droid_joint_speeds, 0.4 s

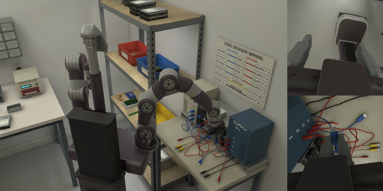R joints 76 4 23 106 12 38 59, 181 -541 184, 17 -12 -98, -58 79 -20, 15. L joints 15 2 -5 129 0 54 -15, 322 257 241, 0 0 -100, 0 -100 0, 94. Torso joints 654. Base. Camera -995 -553 1138, 81 29 -51, 31 -95 -4

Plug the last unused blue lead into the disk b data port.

[-0.25, -0.04, 0.09, -0.07, 0.03, -0.21, -1.40, 1.00, 0.00, 0.00, 0.00, 0.00, 0.00, 0.00, 0.00, 0.00, 0.000, 0.000, 0.000, 0.000]
